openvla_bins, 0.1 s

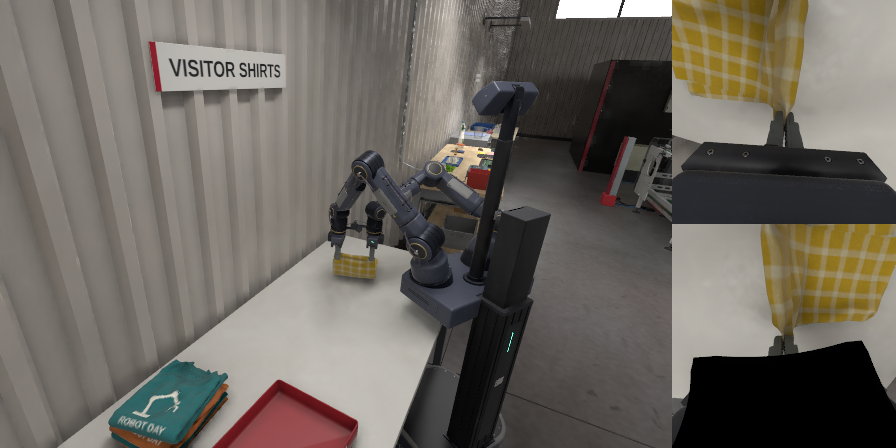R 157 147 1591, -3 90 42, 19 -41 89, 3. L 8 145 1618, -3 91 42, -19 41 -89, 3. Base. Camera 889, 4 -92 -39

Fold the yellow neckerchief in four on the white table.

128 128 128 128 128 128 13 128 128 128 127 128 129 7 128 128 128
